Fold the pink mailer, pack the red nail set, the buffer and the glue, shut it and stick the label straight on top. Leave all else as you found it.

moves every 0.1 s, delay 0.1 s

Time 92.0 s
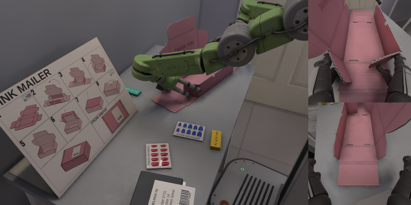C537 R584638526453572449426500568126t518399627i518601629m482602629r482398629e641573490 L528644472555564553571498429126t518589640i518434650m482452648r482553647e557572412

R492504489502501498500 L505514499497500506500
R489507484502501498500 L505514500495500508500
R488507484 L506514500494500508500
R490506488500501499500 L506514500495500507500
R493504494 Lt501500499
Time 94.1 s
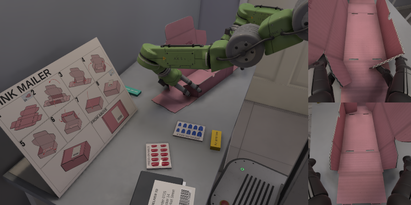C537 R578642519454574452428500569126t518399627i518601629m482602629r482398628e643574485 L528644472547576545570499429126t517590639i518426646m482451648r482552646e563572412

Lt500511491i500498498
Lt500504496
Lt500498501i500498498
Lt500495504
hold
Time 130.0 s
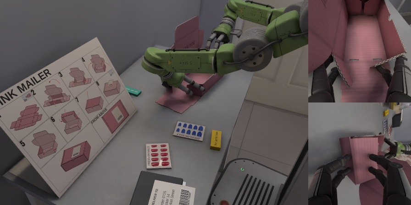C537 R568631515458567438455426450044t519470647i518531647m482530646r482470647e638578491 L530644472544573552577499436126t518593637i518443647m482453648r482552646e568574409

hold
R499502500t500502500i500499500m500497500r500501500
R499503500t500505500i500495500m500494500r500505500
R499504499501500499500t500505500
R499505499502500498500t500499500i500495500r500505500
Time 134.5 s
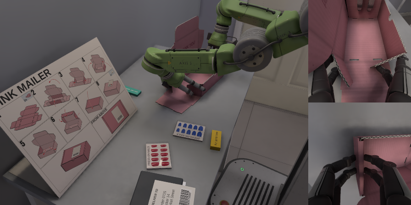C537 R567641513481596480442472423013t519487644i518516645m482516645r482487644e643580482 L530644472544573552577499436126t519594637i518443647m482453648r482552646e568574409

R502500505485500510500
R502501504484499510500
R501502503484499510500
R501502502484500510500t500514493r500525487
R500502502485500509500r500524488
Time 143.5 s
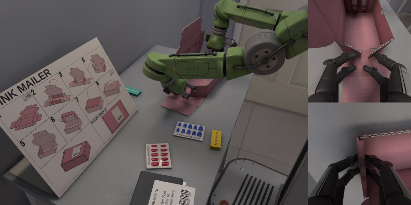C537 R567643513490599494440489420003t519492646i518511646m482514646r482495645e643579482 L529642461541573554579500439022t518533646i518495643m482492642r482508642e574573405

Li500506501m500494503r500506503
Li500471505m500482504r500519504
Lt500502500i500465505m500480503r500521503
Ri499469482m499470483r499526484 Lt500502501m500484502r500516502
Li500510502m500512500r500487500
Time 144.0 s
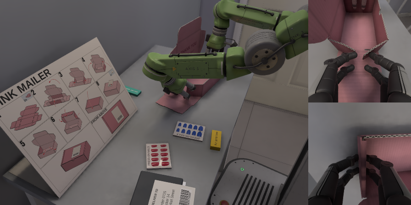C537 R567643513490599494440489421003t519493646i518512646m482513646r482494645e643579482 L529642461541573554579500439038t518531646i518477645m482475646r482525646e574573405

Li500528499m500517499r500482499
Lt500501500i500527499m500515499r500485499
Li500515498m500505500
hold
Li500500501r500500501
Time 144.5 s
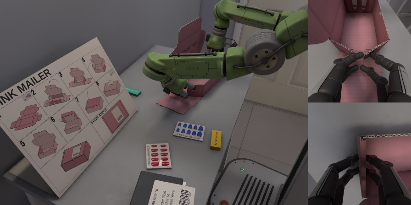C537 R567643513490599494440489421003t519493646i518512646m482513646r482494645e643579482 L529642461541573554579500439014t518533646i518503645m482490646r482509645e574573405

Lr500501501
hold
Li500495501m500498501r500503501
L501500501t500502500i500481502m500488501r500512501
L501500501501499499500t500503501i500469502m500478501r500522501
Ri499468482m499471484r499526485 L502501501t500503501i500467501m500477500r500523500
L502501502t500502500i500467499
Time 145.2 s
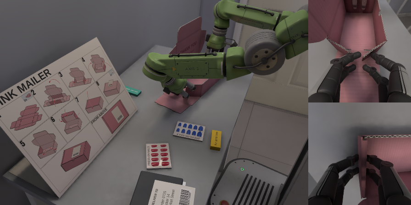C537 R567643514490599494440489421003t519494646i518513646m482512646r482493646e643579482 L529642461542572555580500440033t518535647i518486647m482476647r482524647e573574404

L502501502501499500500i500473498
Ri499467481m499474485r499529484 L501501502501499499500i500478498
L501501502501500499500i500485498
L501501502r500501500
Rt499519489i499466481m499475486 Li500495500
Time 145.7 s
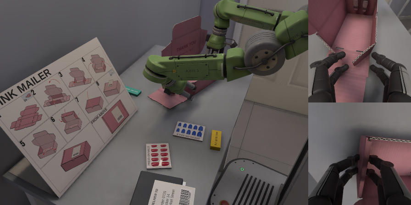C537 R567643514490599495439489422003t519495645i518514647m482510645r482491646e643579482 L530643462542571557580500441064t518536646i518456645m482464647r482536647e573574404

L502500501500500500500i500498501
Li500500501
Li500502502
Li500503502
Li500503502
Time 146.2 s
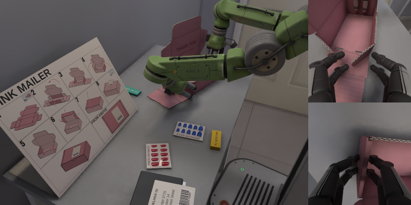C537 R567643514490599495438489422003t519495645i518514647m482510646r482491646e643579482 L530643462542571557581500441063t518536646i518458646m482464647r482536647e574574404

Li500502501
L503500503i500502500
L505500507i500501500
L509500511
L511500515
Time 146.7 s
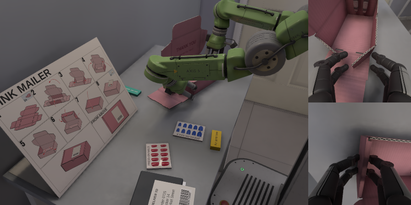C537 R567643514490599495439490422003t519495645i518514647m482510646r482491646e643579482 L531643464542571557581500441055t518536646i518465647m482464647r482536647e575574405

L512500516
Rt499518490i500465480m499476486r500531483 L512499517
L512499517i500495500
L512499517
L511498515i500495500
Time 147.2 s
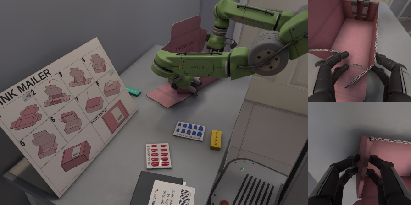C537 R567643514490599495438489422003t519495646i518515647m482510646r482490646e643579482 L538643472542571557580500441058t518539646i518465647m482464647r482536647e578575405

L509498513
L506499510t500495500i500506500m500506499r500494499
Lt500489498i500517497m500515497r500485497
L500498503t501482497i500526494m500523494r500476494
Li500518495
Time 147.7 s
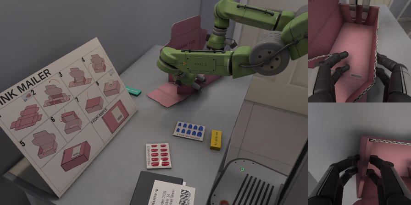C537 R567643514490599495438490422003t519496646i518515647m482509645r482490646e642579482 L541643476542571556580500440048t518536646i518472645m482473645r482532646e579575405

Rt500517490i500464479m500478487r500532482 Li500510499m500510499r500486498
Lt500494500i500501502m500501502r500494501
Lt500497501i500496503m500495503r500499502
Lt500499501i500494502m500493502r500501501
Li500494502m500494502r500501501
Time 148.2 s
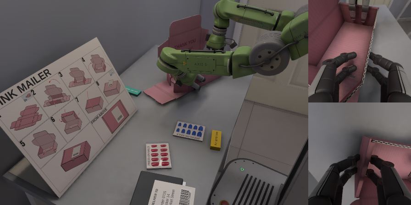C537 R567643514490599495438490423003t520496645i518515647m482508645r482489646e642579482 L541643476542571556580500440028t518527646i518483644m482484644r482522646e579575405

Lt500499500i500497501m500497501
Rt499517490m500479488r500533481 L498499499i500501500m500502500r500499500
L497498494t500499500i500503499m500503499
L495498488t500499499i500502499m500502499r500499499
L493497484t500500499i500500499m500499499r500499499
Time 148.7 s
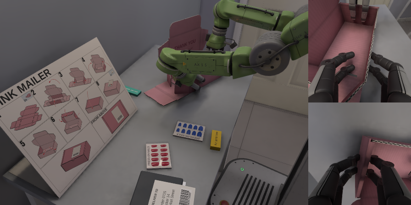C537 R567643514490599495438489422003t519496645i518515647m482509646r482489646e643579482 L540643475542571557580500440033t518530647i518481645m482482645r482526647e579575405

L492498482t500501499i500498500m500498500r500500499
L492499482t500504500i500492501m500492501r500505500
L491499482t500511501i500483502m500483502r500512500
L489499483t500512501i500483502m500484502r500513500
L488499484t501510500m500488501r500508500
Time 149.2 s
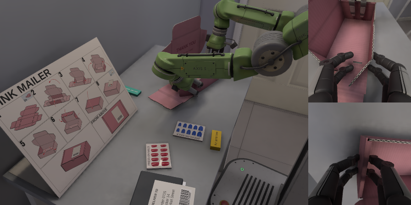C537 R567643513490599494439489421003t519495646i518514646m482511646r482492645e643579482 L536642465542571557581500441053t518540647i518471646m482471646r482534646e578574404

Rm500475486r500532481 L489499484i500494500
L488499485t501500500i500497500m500496500
L488499485t500495500r500499500
L488499486499500501500
L488499486t499495500
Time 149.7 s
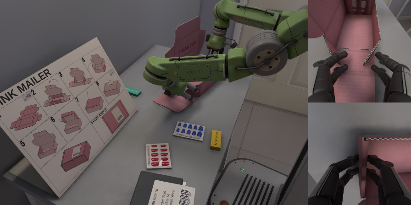C537 R567643513490599494440489421003t519494646i518513646m482513646r482493645e643579482 L528642457542571557581500441065t519543647i518462646m482462646r482539646e573573404

Ri500465479m500473486r500529482 L490499489i500505500m500505500r500494500
L493499492499500500500t500491499i500514498m500515498r500485498
L497499496t500498500i500499500m500499500r500501500
R501499500
Lm500492501
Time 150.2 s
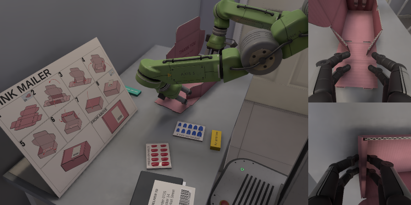C537 R567643513490599494440489421003t519494646i518513646m482513646r482494645e643579482 L524642453541572556581500441052t518536646i518468646m482468646r482532646e570573403

hold
Rt500514493i500473485m500479490r500523488
Rt500505498i500490496m500492497r500508497 Li500499500
Rt500499500i500501500m500501500r500499500
Rt500499500m500501500
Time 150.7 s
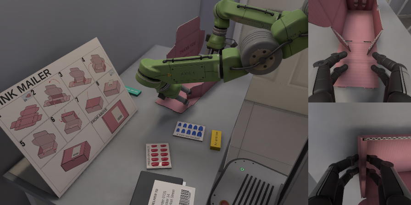C537 R567643513490599494440489421006t519492647i518514647m482514647r482493646e643579482 L524642453541572556581500441060t518538647i518462646m482462646r482538646e570573403

Rt500499500i500502500m500501500r500499500
Rt500498500i500502500m500501500r500498500
Rt500493500i500505500m500505500r500494500
Rt500486499i500510500m500512499r500487500
Rt500483500i500515500m500516500r500483501
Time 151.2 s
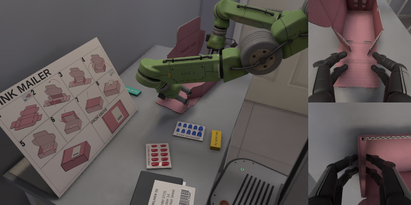C537 R567643513490599494440489421019t519484647i518520647m482520647r482486646e643579482 L524642453541572556581500441060t518538647i518462646m482462646r482538646e570573403

Rt500483500i500516500m500517500r500481501
Ri500510500m500510500
Ri500504500m500503500
Rm500499500
Ri500499500
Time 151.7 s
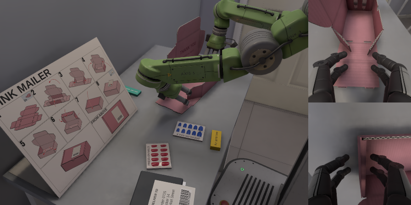C537 R567643513490599494440489421050t519467647i518533647m482533647r482468647e643579482 L524642453541572556581500441060t518538647i518462646m482462646r482538646e570573403

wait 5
R501498499
R501495499501501499500
R501486497503501497500
R502477494504501496500
R503473491503501495500
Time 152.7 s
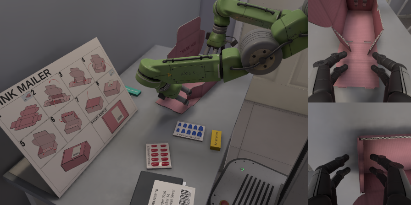C537 R568637512493600498439494421050t519467647i518533647m482533647r482468647e642578482 L524642453541572556581500441060t518538647i518462646m482462646r482538646e570573403

R504474488502501495500e495495501
R498480485501501496500
R492487481500500497500
R487494478
R484501477
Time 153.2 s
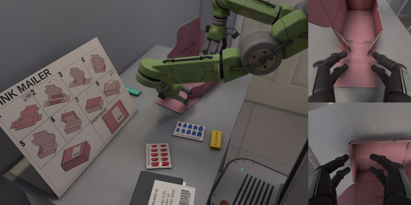C537 R565628503500600500438500422050t519467647i518533647m482533647r482468647e639575483 L524642453541572556581500441060t518538647i518462646m482462646r482538646e570573403

R486510481 L500501503500501500500
R491518487 L499502506501502500500
R496525493 L500502506501502499500
R499529497 L500502505501502499500
R501528499 L501501503
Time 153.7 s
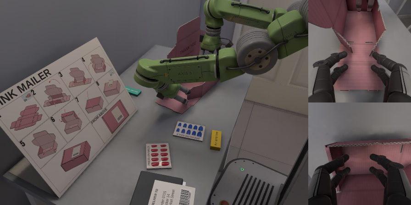C537 R560639497500600500438500422050t519467647i518533647m482533647r482468647e636577483 L524643455544570556579499438060t518538647i518462646m482462646r482538646e567573405

R501523500
R502518500 L501499500
R501514500
R501511500
R502511500
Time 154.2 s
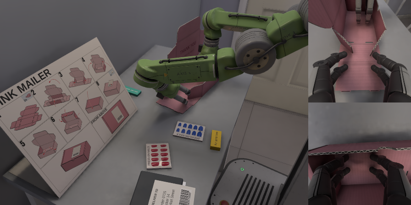C537 R560647497499600500438500422049t519467647i518532646m482532646r482466646e636579483 L524643456544570556579500438060t518538647i518462646m482462646r482538646e567573405

hold
R503511501i500501501
hold
Rt499500500i500502501m500501501
hold
Rm500502501r500501501
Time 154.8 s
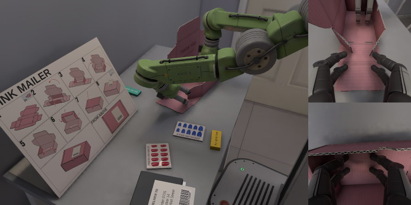C537 R560647497499600500438499422049t518467646i518532646m482532646r482466646e635579483 L524643456544570556579500438060t518538647i518462646m482462646r482538646e567573405

L499500502
Rt500499501 L498500502
Ri500502502
hold
hold
Rr500501502 L502501502
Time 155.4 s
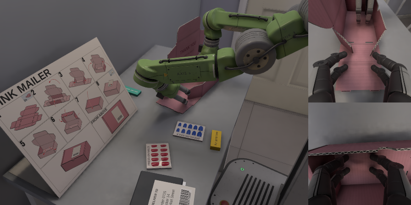C537 R560647497499600500438499422049t518467647i518532646m482532646r482467646e635579483 L524643456544570556579500438060t518538647i518462646m482462646r482538646e566573405

L505501504500499500500
Ri500503502 L507501507
Rm500502501 L507501510500499500500
L505501513500499500500
Rr500501501 L503500515
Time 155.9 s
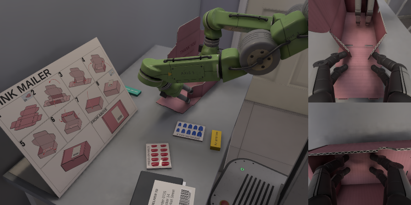C537 R560647497499600500438500422049t518468647i518533647m482533647r482467647e635579483 L527643460543570557580500440060t518538647i518462646m482462646r482538646e570574405

Rt500498500 L504499515
Rm500503500 L506499514
L508500513
L509500513t500501500
Ri500504501 L508500510
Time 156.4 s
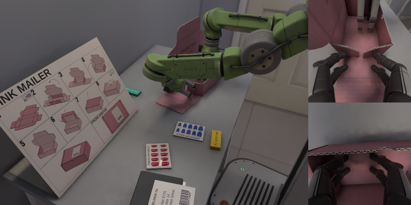C537 R560647497499600500438499422050t518466647i518532647m482534647r482467647e635579483 L531643466543571557580500440060t518538647i518462646m482462646r482538646e572574406

L506500508
hold
Rm500501500 Lt501501500
Rm500500501
hold
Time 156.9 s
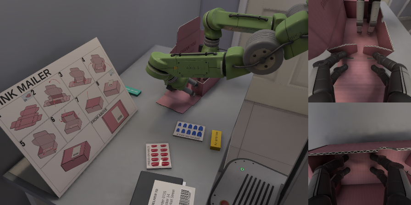C537 R560647497499600500438500422050t518467647i518533646m482534646r482467646e635579483 L532643468543570557580500440061t518538646i518462646m482462646r482538646e573574406

hold
Rt501500500i500504502 L502501505t500501500
Rm500499500 L506501508
L509500512t500501500
L511500516
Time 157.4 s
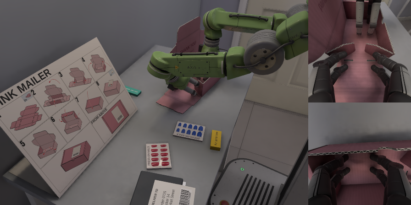C537 R560647497499600500438499422050t519466647i518532646m482534647r482467647e636579483 L535643471543570557580500440061t519539646i518462646m482462646r482538646e574574406

L511500517
Rt499500500i500505501 L511500515
Ri500505501m500498500 L507500510i500498500
Ri500505502 L502500505
Lt500501501i500497501
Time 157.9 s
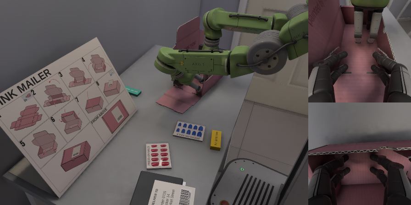C537 R560647497499600500438500422050t518467647i518533646m482534647r482467646e635579483 L539643476543570557580500440060t519539646i518463646m482462646r482538646e577574406

Rt500501500
L500501501
Rm500497500
hold
Ri500506502 Lt500500499
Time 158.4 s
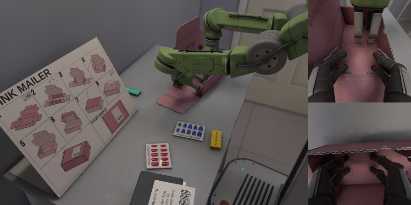C537 R560647497499600500438499422050t518467647i518533646m482533647r482467646e635579483 L540643476543570557580500440062t519539647i518461647m482462646r482538646e577574406

L496500497t500494499i500505499m500505500r500494500
L491499490499499501500t500489499i500511499m500511500r500489500
L484498480498499502500t500488500i500512499m500512500r500488500
L478497471497500502500t500493500i500508500m500508500r500492500
L477497469498502503500t500490498i500515497m500514497r500485497
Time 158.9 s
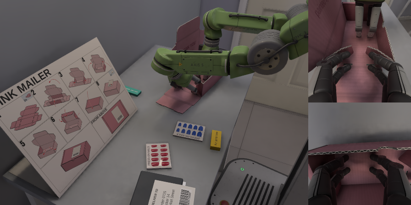C537 R560647497499600500438499422050t518467647i518533646m482533647r482467646e635579483 L533642468541572556580501440038t519526646i518472646m482473647r482527646e575573405

L481498475499506504500t500481494i500529490m500528490r500472490
L487499483500510506500t500474489i500537483m500536483r500464483
L493500489502513508500t500502502i500497502m500497502r500503502
L495500493503515508500t500514506i500481508m500483507r500517507
L496501494504516508500i500480508
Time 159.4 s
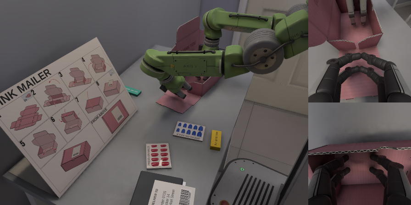C537 R560647497499600500438499422050t518467647i518533646m482533647r482467646e635579483 L527641458542576550567512426013t519517645i518488643m482487644r482513644e571573405

L497501494504516508500r500510503
L497501494503515508500
L496500495503515508500
L496500495504515508500
L496500494504515508500
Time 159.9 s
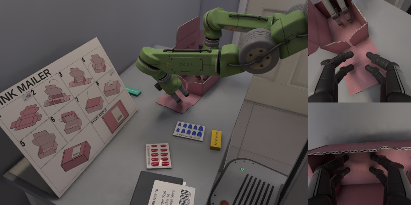C537 R560647497499600500438499422050t518467647i518533646m482533647r482467646e635579483 L525641455544579543540526412030t519523647i518477647m482478646r482523646e569573406

Ri500507502m500499500 L497501494504515508500
L497500494504515509500
Rr500500501 L497500494504515509500
L497501494503515508500
L497501494503515508500
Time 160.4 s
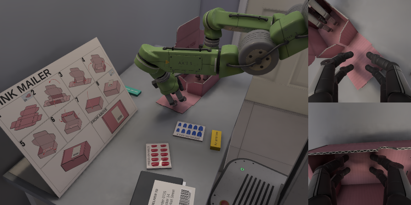C537 R560647497499600500438499422050t518467647i518533646m482533647r482467646e635579483 L524641450542583537509537408030t519523647i518477647m482478646r482523647e569574406

Rt500500501 L496500494504515508500
L496500494504515508500
Rr500500502 L496500494504515508500
L497501494503515508500
L497500494503515508500
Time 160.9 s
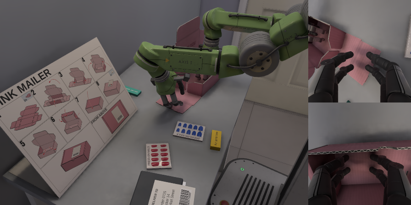C537 R560647497499600500438500422049t518468647i518533647m482533647r482468647e635579483 L522641446539586532476543413030t519523647i518477647m482478646r482523647e570575405

Rt501499500 L497500494504516508500
Rr500499501 L497500494504516509500
Rm500500501 L497501494504515509500
L497501494504515508500
Rm500501500 L497501494503515508500
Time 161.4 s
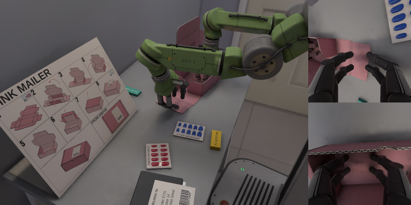C537 R560647497499600500438500422050t519467647i518533647m482532647r482467647e635579483 L520641443534590529446544428030t519523647i518477647m482478646r482523647e572577404

Rt500499499r500499501 L497500495503513507500
L498500497502510505500
Rt499499500 L499501498501506503500
hold
Rm500502500
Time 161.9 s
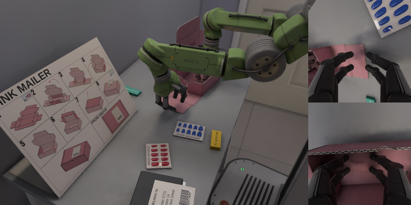C537 R560647497499600500438499422050t518467647i518533646m482533646r482467646e635579483 L520641440531591527431541440030t519523647i518477647m482478646r482523647e574578404

Rt500499500 L499500501
hold
L500503501
L501507502
Ri500508502 L501510502
Rr500499502 L502512503
L503511504
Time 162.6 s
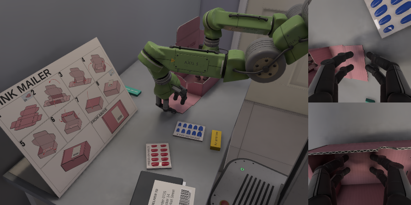C537 R560647497499600500438499422050t518467647i518533646m482533646r482467646e635579483 L520645441531591527432541440030t519523647i518477647m482478646r482523647e574579404

L503506506
Rm500499500 L505504507
L505504507t500503501
L504503506502500498500
L503503504503500496500t500503501
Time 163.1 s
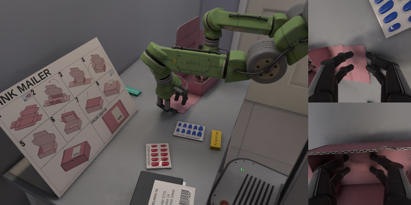C537 R560647497499600500438500422050t518466647i518533646m482533646r482467647e635579483 L521645443530591527432540439029t519522646i518477647m482478646r482526646e575579404

Rt500501500 L502501503506500493500r500497501
L501499503510501489500r500496501
Ri500509502 L500497502512501487500r500494500
L500496502512501486500t500499500r500492500
L501494503511501488500r500489499
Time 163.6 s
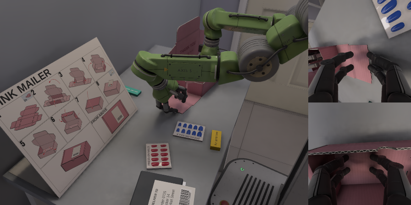C537 R560647497499600500438500422049t518467647i518533646m482533647r482467647e635579483 L521643442545579541441561447031t519524647i518477647m482478646r482532648e566577404

Rr500499501 L502491505508500491500r500486498
L504488508505500495500r500482497
Rm500501500 L507486511r500480496
Ri500511502 L509486512r500478495
L510489513r500477495
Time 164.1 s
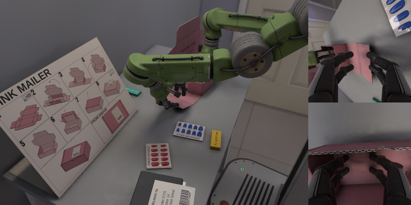C537 R559647497499600500438500422048t518467647i518531646m482532646r482465647e635579483 L522636444550573546445568451029t519522647i518477647m482478646r482531648e565574404

Rr500501501 L510494511t500501500r500477495
Ri500513502r500502501 Lr500477495e501504501
Lt500506501r500477495
L505504504
Ri500513502r500502501 Lt500501500r500495499
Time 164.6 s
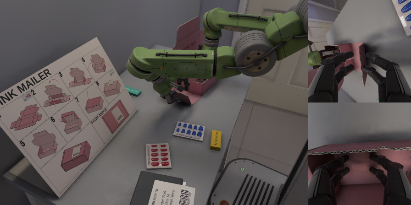C537 R560647498499600500438500422048t518468646i518532646m482533646r482466646e635579483 L524634447551573546446569452030t519523646i518477647m482478646r482508642e566574404

Ri500513503m500501501 Lr500502501
Ri500513503r500502502 L500500501500501499500r500506502
Rt500498501i500514503m500500501 L500501501499500500500t500497500i500504500m500503500r500505504
Rt500499500 L500502503498497502500t500495500i500505500m500504500r500506503
Ri500514502r500502501 L500503506497493505500i500505500m500504500r500505502
